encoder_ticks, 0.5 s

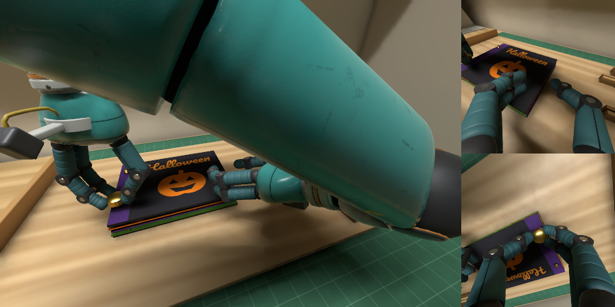R joints 101 21 -90 81 -86 74 -169, 439 62 60, -2 -1 -100, 36 93 -1, 14, tips 0 -15 145, 12 15 146, -12 15 146. L joints 97 -16 -107 65 -139 108 46, 450 -114 55, 83 43 -37, 45 -89 -1, 38, tips 0 28 146, 12 -27 147, -12 -27 147. Torso joints 470. Base. Head -19 30. Camera 193 -29 246, 82 -28 -50, -32 -95 0
3199,2292,1019,2971,1071,2885,124,14,0,-15,145,12,15,146,-12,15,146,3154,1869,825,2786,469,3280,2569,38,0,28,146,12,-27,147,-12,-27,147,470,0,0,2048,1837,2390

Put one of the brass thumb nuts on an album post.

3203,2292,1011,2973,1075,2875,324,0,0,10,132,12,-4,137,-12,-6,137,3153,1871,825,2788,469,3275,2574,39,0,28,146,12,-27,147,-12,-27,147,470,0,0,2048,1837,2390
